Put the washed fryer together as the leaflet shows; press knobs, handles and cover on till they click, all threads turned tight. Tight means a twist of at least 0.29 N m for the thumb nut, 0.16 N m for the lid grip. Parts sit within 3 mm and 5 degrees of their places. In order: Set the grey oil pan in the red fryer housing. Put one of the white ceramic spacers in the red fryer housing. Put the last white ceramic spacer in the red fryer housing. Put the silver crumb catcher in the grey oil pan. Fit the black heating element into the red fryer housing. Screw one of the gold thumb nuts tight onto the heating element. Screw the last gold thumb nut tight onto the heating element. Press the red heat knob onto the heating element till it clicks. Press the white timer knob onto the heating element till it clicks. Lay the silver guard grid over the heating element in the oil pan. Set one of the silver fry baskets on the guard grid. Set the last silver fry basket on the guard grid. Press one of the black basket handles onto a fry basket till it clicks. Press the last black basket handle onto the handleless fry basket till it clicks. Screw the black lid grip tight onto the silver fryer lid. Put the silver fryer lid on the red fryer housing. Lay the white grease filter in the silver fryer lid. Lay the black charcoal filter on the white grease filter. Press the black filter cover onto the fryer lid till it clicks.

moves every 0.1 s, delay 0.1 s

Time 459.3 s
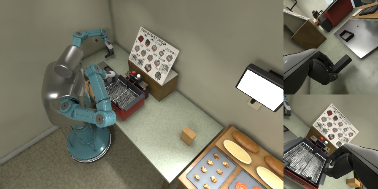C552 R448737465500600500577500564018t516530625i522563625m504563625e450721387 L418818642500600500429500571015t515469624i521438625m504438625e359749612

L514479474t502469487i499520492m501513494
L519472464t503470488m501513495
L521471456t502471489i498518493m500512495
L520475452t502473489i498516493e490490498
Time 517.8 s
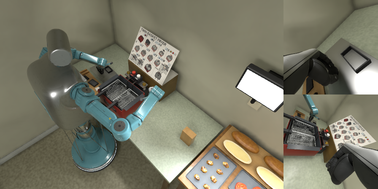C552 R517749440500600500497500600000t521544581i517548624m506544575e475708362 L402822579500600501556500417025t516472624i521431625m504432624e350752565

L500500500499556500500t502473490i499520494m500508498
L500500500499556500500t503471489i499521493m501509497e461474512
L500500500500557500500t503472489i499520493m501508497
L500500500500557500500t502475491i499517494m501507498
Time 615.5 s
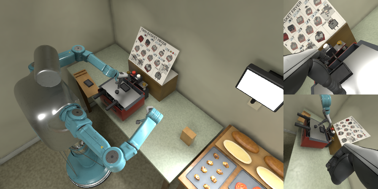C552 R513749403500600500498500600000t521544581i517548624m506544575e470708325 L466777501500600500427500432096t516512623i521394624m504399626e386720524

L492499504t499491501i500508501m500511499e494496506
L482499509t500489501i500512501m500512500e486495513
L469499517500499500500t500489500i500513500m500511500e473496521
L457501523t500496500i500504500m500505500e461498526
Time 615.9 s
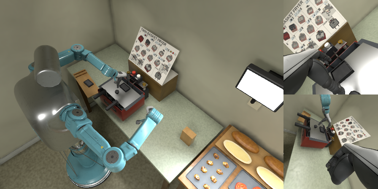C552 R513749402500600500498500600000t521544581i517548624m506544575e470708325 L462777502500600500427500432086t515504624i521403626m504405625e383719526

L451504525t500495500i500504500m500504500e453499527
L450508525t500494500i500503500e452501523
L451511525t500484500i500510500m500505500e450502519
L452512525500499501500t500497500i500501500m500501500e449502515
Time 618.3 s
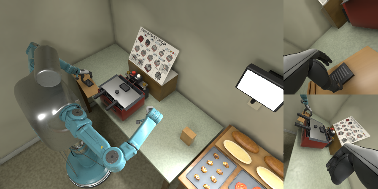C552 R512749403500600500498500600000t521544581i517548624m506544575e470708325 L375816548500600500430500429069t515495624i521411626m504411625e301721534

L501522501
L501522500e513510504
L500517500
L500510500
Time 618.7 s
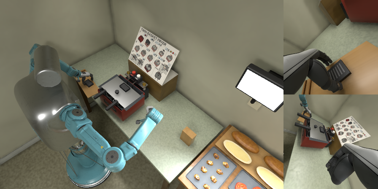C552 R512749403500600500498500600000t521544581i517548624m506544575e470708325 L375824548500600500430500429069t515495624i521411626m504411625e306725535

hold
hold
hold
Lt500495500i500505500m500506500
Lt500489500i500510500m500511500
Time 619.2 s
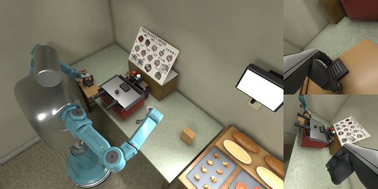C552 R513749403500600500498500600000t521544581i517548624m506544575e470708325 L375827548500600501430500429069t515495624i521411626m504411625e307726535

Lt500494500i500503500m500502500
Lt501477497i500514499m500507499
Lt503459489i499526495m500513497
Lt505448480i499536490m500520495
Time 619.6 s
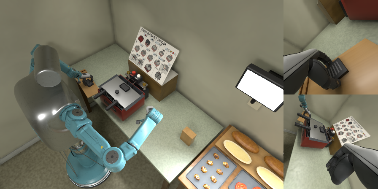C552 R513749403500600500498500600000t521544581i517548624m506544575e470708325 L375827548500600501430500429052t515485624i521418626m504417625e307726535

L500499500t505453482i499534490m500518495
L500498500t504454483m501520495
L500493501t504460486i499529493m501517496
L500488501t503466490i500524495m501514497
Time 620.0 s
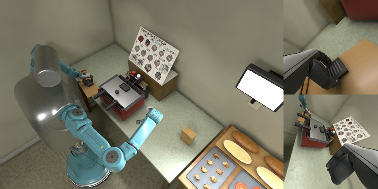C552 R513749403500600500498500600000t521544581i517548624m506544575e470708325 L375826548500600500430500429050t515485625i521420625m504419625e307726535

L500482500t502473494i500518497m500510498
L500477499t501481496i500513498m500508499
L500480500t500487498i499509499m500505499
L500490500t500490499i499507500m500504500
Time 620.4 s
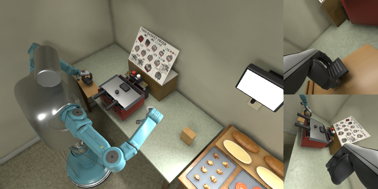C552 R513749403500600500498500600000t521544581i517548624m506544575e470708325 L375818548500600501430500429052t515486624i521420625m504419625e303722534

Lt500491500i500506500
Lt501485498i500509499m500505499
Lt502475496i500515498m500508499
L503497498t503463490i499523495m500513497
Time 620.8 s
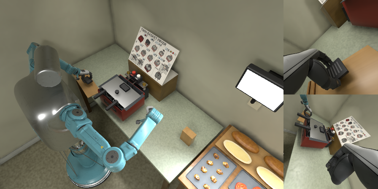C552 R513749403500600500498500600000t521544581i517548624m506544575e470708325 L375817548500600501430500429052t515487624i521420625m504419625e302721534

L508492496t503463490i499524495
L517483492
L527474486t503466491i500522495
L534468483t502470493i500520497m500511498
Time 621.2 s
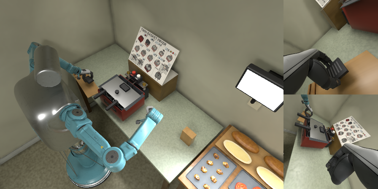C552 R512749403500600500498500600000t521544581i517548624m506544575e470708325 L380812545500600501430500429051t515486624i521420625m504419625e303721535

L535466482500501501500t502475495i500516497m500509498e522496510
L536465482t501480497i499513499m500508499
L536465481t501484498i499510499m500506499
L536465481t501486498i500509499m500505499
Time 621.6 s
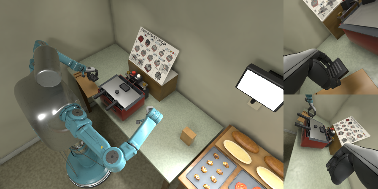C552 R513749403500600500498500600000t521544581i517548624m506544575e470708325 L395797538499600501429500429052t515486625i521420626m504419625e312720538

L536465481t501487498
L537467481t501481497i500512498m501507499e540492508
L540471479500501500500t502472494i499518497m501510498e546493506
L543478478t502467492i499521496m500512497e551495503
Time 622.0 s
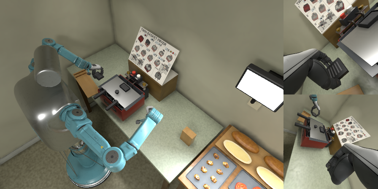C552 R512749403500600500498500600000t521544581i517548624m506544575e470708325 L411783529499600501429500429052t515487624i521420625m504419625e326718542

L545486477e555498499
L547491476e556499495
L547493476501501500500t502470493i500519497m501511498e555500490
L547494476t502472494i500518497m501510498e553501486
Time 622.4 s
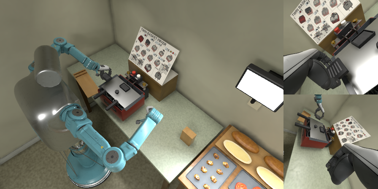C552 R513749403500600500498500600000t521544581i517548624m506544575e470708325 L430777519499600501429500430051t515486624i521420625m504420625e349716542

L547496475t501476496i500516498m501509499e551501482
L547498475t501478496i499514498m500508498e548502479
L548499476t501481497i499512499m500507499e546503475
L546504476t501482498i499511499e544504472
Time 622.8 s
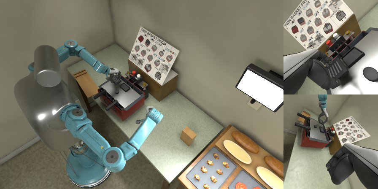C552 R513749403500600500498500600000t521544581i517548624m506544575e470708325 L450775509498600502428500430051t515486624i521420625m504419625e371716534

L545509476500501499500i500512499
L534510482t501477496i500514498m500508498
L517506492t502474495i500516497m500509498
L504502499t502472494i499517497m500510498
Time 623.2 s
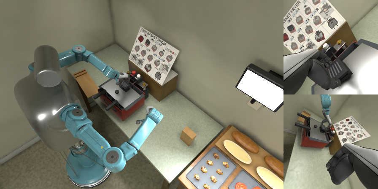C552 R513749402500600500498500600000t521544581i517548624m506544575e470708325 L466778500498600502428500431052t515487625i521420626m504419625e387719523

Lt502471494i499518497
hold
Lt502472494
Lt502473494i500516497m500509498
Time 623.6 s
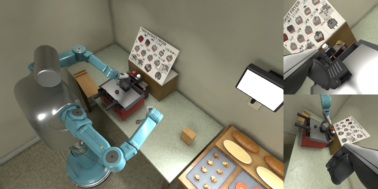C552 R513749403500600500498500600000t521544581i517548624m506544575e470708325 L467779500499600502428500431051t515486625i521420625m504420625e388719522

L499500500501500501500t502474495
L499500500501500502500
L500501500t501475495i499515498
L500504500t501476495m500508498
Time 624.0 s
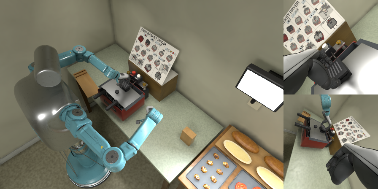C552 R513749403500600500498500600000t521544581i517548624m506544575e470708325 L466779500497600503428500431051t515486625i522420625m504420625e388719522

L500507500t501477496i499514498
L500508500
L500505500i500515498
L500502500t502476496
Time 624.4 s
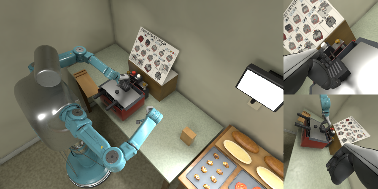C552 R513749403500600500498500600000t521544581i517548624m506544575e470708325 L466781500497600502428500431051t515486624i521420625m504419625e389721521

hold
hold
L500502500t501475495
L500504500
L500506500
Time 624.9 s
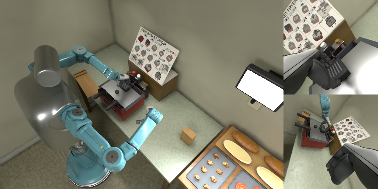C552 R513749403500600500498500600000t521544581i517548624m506544575e470708325 L466782500497600502428500431051t515486625i521420625m504420625e388721521

L500506500t502474495i499516498m500509499
L500504500i499517497m500509498
hold
hold
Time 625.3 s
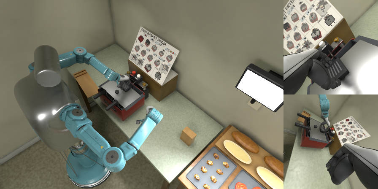C552 R513749403500600500498500600000t521544581i517548624m506544575e470708325 L466784500497600502428500431051t515486624i521420625m504419625e389722521

Lt501480497i500512499m500507499
Lt500493500i500504500m500502500
Lt500501500i500499500m500499500
Lt500501500i500499500m500499500
Lt500501500i500498500m500498500
Lt500502500i500498500m500497500
Lt500506500i500494500m500494500
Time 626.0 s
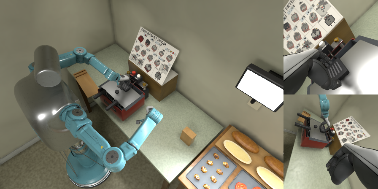C552 R513749403500600500498500600000t521544581i517548624m506544575e470708325 L466784500497600503428500431056t515489625i521418625m504417625e389722521

Lt500505500i500495500m500496500
Lt500503500i500498500m500498500
hold
Lt500499500
L500498500
L500495500
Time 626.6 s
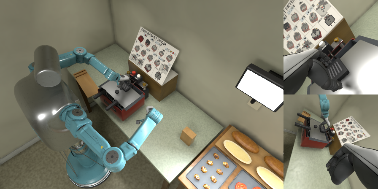C552 R513749403500600500498500600000t521544581i517548624m506544575e470708325 L466784500497600502428500431065t515493625i521414625m504413625e388722521

L500490500
L500486500
L500489500
hold
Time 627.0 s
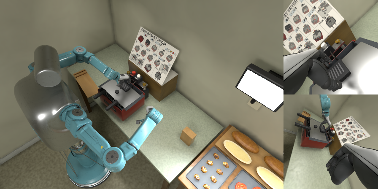C552 R513749403500600500498500600000t521544581i517548624m506544575e470708325 L466780500497600503428500431064t515493625i521414625m504413625e388721521

hold
hold
Lt500496500i500505500m500506500
Lt500490500i500511500m500511500
Lt500489500i500512500m500512500
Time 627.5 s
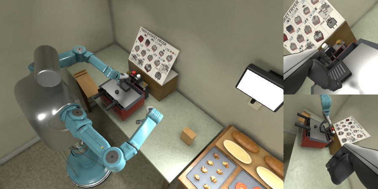C552 R513749403500600500498500600000t521544581i517548624m506544575e470708325 L466779500497600502428500431060t515491625i521416625m504416625e388720521

Lt500490500i500512500m500512500
Lt500491500i500505500m500505500
Lt500497500i500505500m500505500
Lt500496500i500502500
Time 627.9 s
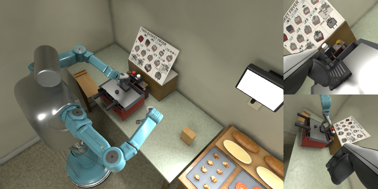C552 R513749403500600500498500600000t521544581i517548624m506544575e470708325 L466779500497600502428500431035t515479625i521429626m504428625e388720521

Lt500497499i500504499
Lt501487497i500509498m501505499
Lt500499500i501500500m501500500
L500500500499500499500i500497501m500499500
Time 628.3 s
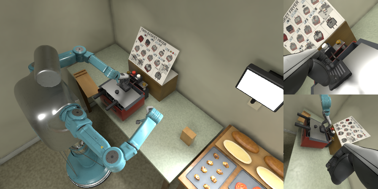C552 R513749403500600500498500600000t521544581i517548624m506544575e470708325 L466779500497600502428500431022t516471623i521435624m504433625e388720521

L499500501498500498500t499505501i500495501
L499502501498500498500
L499507500
L499511500e499503500
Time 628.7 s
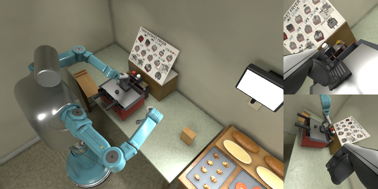C552 R512749403500600500498500600000t521544581i517548624m506544575e470708325 L466780500500600500428500431030t515475624i521431625m504431625e387721523

L500511500e500504499
L500511500e500504499
L499515500e500506499
L499516500
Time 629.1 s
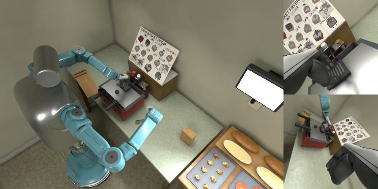C552 R512749402500600500498500600000t521544581i517548624m506544575e470708325 L466781500501600500428501431030t515477624i521432625m504431625e387721522

L499516500500500501500
hold
Lt501498501i501498501
Lm501499501
L499514500t501496500i500501500m500501500
L499512500t502491498i500505499m500503499
L499506500t502490498
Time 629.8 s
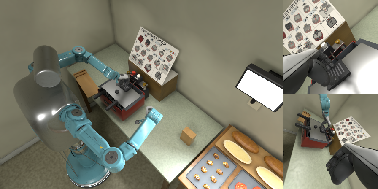C552 R512749402500600500498500600000t521544581i517548624m506544575e470708325 L466781500501600500428500431030t514476624i521432625m504431625e387721522

L499497500t501492499i500504499m500501500
L499487500t500498500i500502500
L499476500t499507502i500496501m500497501
L499479500t500507501
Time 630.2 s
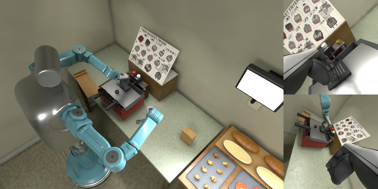C552 R513749403500600500498500600000t521544581i517548624m506544575e470708325 L466779500500600500428500431019t515469623i521435624m504433625e387720523

L500490500
hold
Lt500501500
hold
